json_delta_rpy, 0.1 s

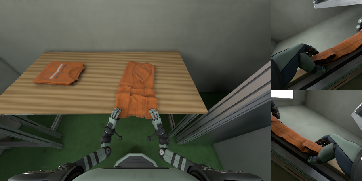R 433 -100 -11, 91 42 -5, 4 2 100, 49, tips 13 9 105, 18 70 105, 3 70 105, -10 71 102. L 433 105 -5, 88 -47 -3, -3 0 -100, 49, tips 12 -9 104, 17 -70 105, 3 -70 106, -11 -71 103. Base. Head 0 52. Camera 128 0 631, 62 0 -79, 0 -100 0

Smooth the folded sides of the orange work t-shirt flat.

{"right": {"position": {"x": -2.3, "y": -0.3, "z": 2.1}}, "left": {"position": {"x": -2.2, "y": 0.1, "z": 2.5}, "grip": 0.61}}
